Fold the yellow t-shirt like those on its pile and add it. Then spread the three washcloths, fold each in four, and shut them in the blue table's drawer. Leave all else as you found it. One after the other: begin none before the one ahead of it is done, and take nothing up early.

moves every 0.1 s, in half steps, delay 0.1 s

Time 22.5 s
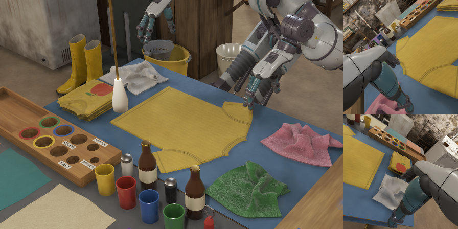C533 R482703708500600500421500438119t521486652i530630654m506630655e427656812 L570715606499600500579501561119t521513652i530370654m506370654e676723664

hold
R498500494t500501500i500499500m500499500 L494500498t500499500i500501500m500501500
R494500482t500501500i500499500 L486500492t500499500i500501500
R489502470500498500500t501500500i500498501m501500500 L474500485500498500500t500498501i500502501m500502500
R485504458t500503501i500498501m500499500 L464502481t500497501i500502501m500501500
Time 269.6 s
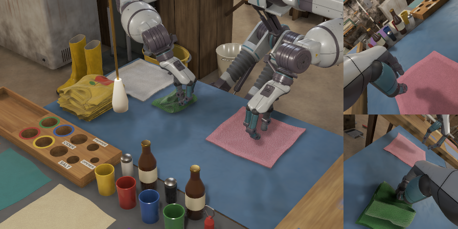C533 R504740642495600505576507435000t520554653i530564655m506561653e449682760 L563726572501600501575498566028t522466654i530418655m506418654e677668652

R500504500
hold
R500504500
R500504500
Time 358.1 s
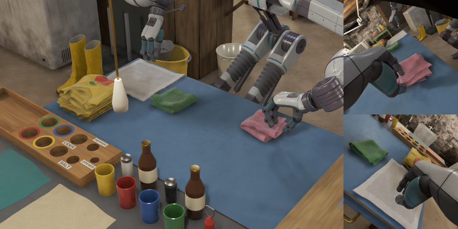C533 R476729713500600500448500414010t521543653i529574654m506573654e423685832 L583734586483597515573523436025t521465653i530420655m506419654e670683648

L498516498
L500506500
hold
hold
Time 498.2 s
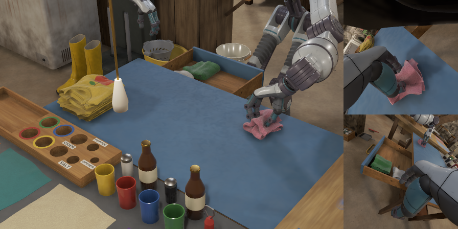C533 R467728783500600500563500422079t521508653i530607655m506607655e470700907 L573741605485598487572502430022t522458650i530417653m506413653e644699689

L500508498t501497500i500505499
Lt501499501i500505500
Lt501498500m500502500
Lt501493499i500508499m500504500
Lt501490498i500510498m500505500
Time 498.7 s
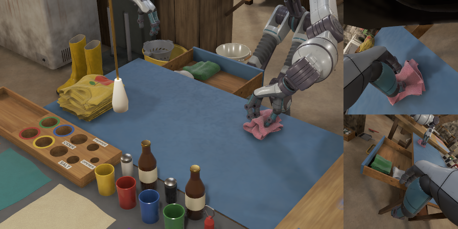C533 R467728783500600500563500422079t521508653i530607655m506607655e470700907 L573741605485598487572502430022t522459651i530418654m506416653e643698689

Lt502484495i500514496m500507498
Lt502482494i499515496m500507498
Lt502481494i499516496m500507498
hold
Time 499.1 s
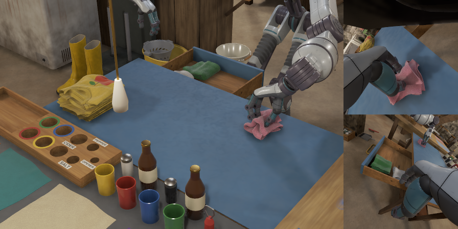C533 R467728783500600500563500422079t521508653i530607655m506607655e470700906 L573741605485598487572502430016t521456651i529421654m506420653e643698689

Lt502482494m500507498
Lt503481494i500516495
Lm501507498
Li500516495m501507498
Lt502480493i500517495
L500508498m500508498
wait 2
L500510500t502479493i499517494m500508497
hold
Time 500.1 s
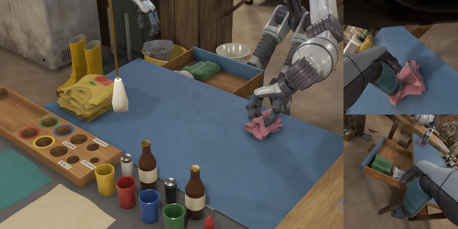C533 R467728783500600500563500422079t521508653i530607655m506607655e470700907 L573741605485598487572502430014t522456651i530422654m506421654e643698689

hold
Li500518494
Lt503479492m501508497
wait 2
L500500498
L500492498
L500486502
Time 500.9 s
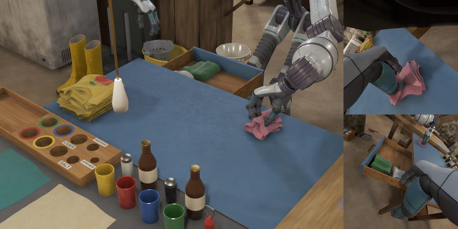C533 R467728783500600500563500422079t521508653i530607655m506607655e470700907 L573740605485598487572501430013t522455652i530422654m506422654e643698689

L502480506
L502472510m500508497
L502468516
L499468524
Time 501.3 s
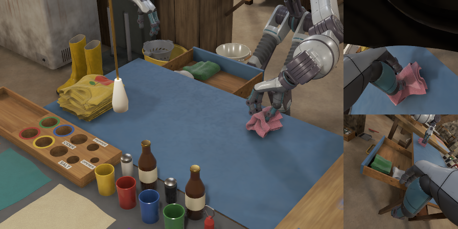C533 R467728783500600500563500422079t521508653i530607655m506607655e470700907 L573734607485598486572501430012t522455652i530423654m506423654e647699688

L499474528
L500484520
hold
hold
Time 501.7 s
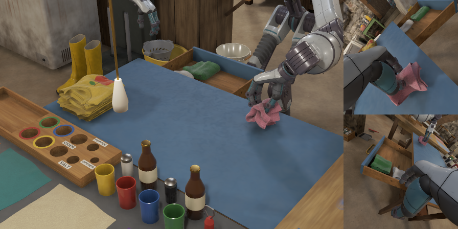C533 R467728783500600500563500422079t521508653i530607655m506607655e470700907 L573730611485598486572501430012t522455652i530423654m506423654e651702689

hold
hold
hold
hold
L498498510
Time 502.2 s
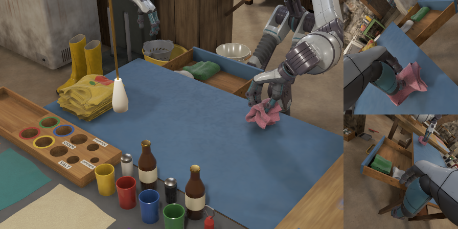C533 R467728783500600500563500422079t521508653i530607655m506607655e470700907 L573731611485598487572501430012t522455652i530423654m506423654e650702689

L497496524
L499492538
L499490546
L499490554
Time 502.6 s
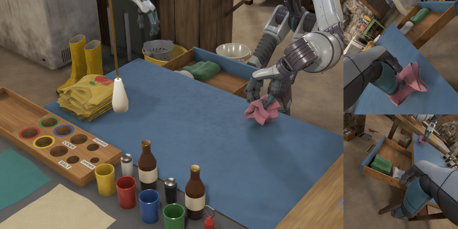C533 R467728783500600500563500422079t521508653i530607655m506607655e470700907 L572729618485598486572501430012t522455652i530423654m506423654e656708690

L499490558
L497492558
L497494558e534524507
L495498560502500500500
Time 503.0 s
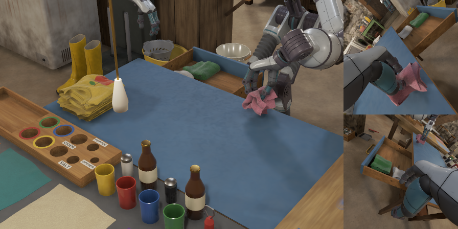C533 R467728783500600500563500422079t521508653i530607655m506607655e470700907 L571727631486598486572501430012t522455652i530423654m506423654e664715692

L495498560
L493500560502498500500
L493502560
L493502560502498502500
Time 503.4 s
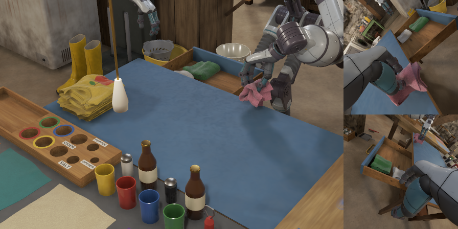C533 R467728783500600500563500422079t521508653i530607655m506607655e470700907 L570727644486598486573500431012t522455652i530423654m506423654e669720694

L493500560502498502500
L493502560502498500500
L493504560502498500500
L491504560502496500500t503478492
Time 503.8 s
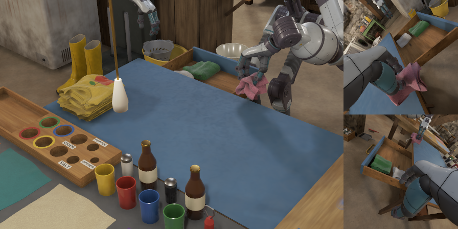C533 R467728783500600500563500422079t521508653i530607655m506607655e470700907 L568727657486598486574501433012t522455652i530423654m506423654e674725696

L491504562
L491502560
L491504560500498502500
L491504558500496502500
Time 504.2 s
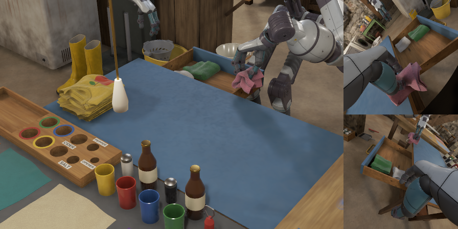C533 R467728783500600500563500422079t521508653i530607655m506607655e470700906 L565728670486598485575501434012t521455652i530423654m506423654e676729699

L491506558502496500500
L491504558
L491506558502498500500
L491506556
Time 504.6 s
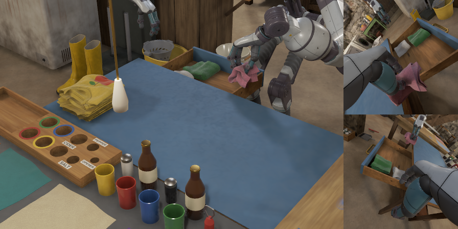C533 R467728783500600500563500422079t521508653i530607655m506607655e470700906 L564729681487598485577501436012t521455652i530423654m506423654e678732700

L489506556
L489510558
L487516562
L487522564
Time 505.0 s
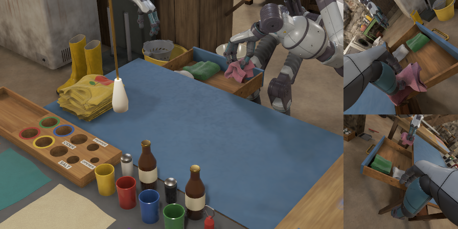C533 R467728783500600500563500422079t521508653i530607655m506607655e470700906 L560732695487598485577501436012t521455652i530423654m506423654e678736703

L487526562
L489530556
L489532550
L491536540
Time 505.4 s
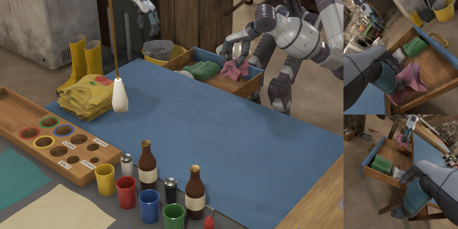C533 R467728783500600500563500422079t521508653i530607655m506607655e470700906 L558737706487598485577501436012t521455652i530423654m506423654e677740705

L495540526
L500544516
L500546510
L500540506
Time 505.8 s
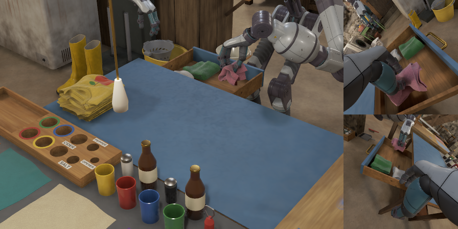C533 R467728783500600500563500422079t521508653i530607655m506607655e470700906 L557747711487598486577501436012t521455652i530423654m506423654e679746709

L500532504
L500518500
L500506500500498500500
hold
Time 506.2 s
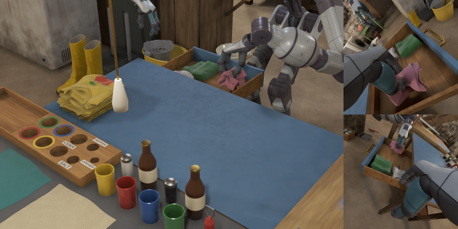C533 R467728783500600500563500422079t521508653i530607655m506607655e470700906 L557752712487598486577501436012t521455652i530423654m506423654e681747711

hold
hold
L500504500
L500510500
L498516500
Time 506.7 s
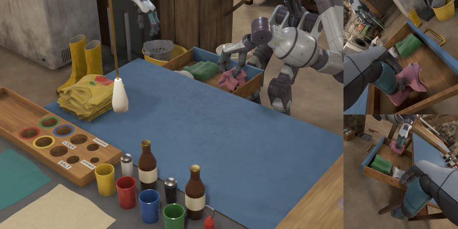C533 R467728783500600500563500422079t521508653i530607655m506607655e470700906 L557753712487598486578501437012t521455652i530423654m506423654e681748711

L496516500
L492516500
L488516502
L484514504
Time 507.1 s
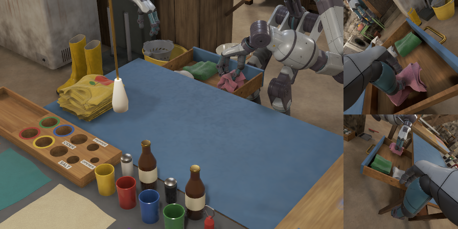C533 R467728783500600500563500422079t521508653i530607655m506607655e470700906 L555756712487598486578501437012t521455652i530423654m506423654e680749712

L480512506
L478512506
L478512506
L480510504
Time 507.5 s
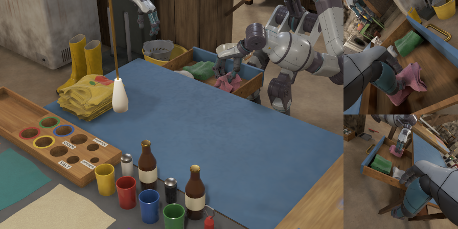C533 R467728783500600500563500422079t521508653i530607655m506607655e470700906 L551759713487598486578501437012t521455652i530423654m506423654e677750712

L480510504
L480510504
L480512504
L482512502
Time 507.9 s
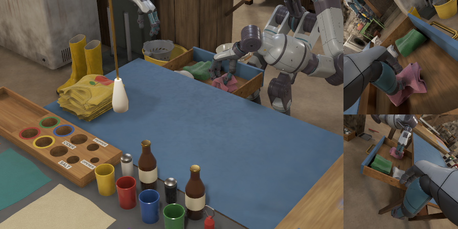C533 R467728783500600500563500422079t521508653i530607655m506607655e470700906 L546762714487598486578501437012t521455652i530423654m506423654e673752713

L486512502
L490510502500500502500
L492508500
L496504500
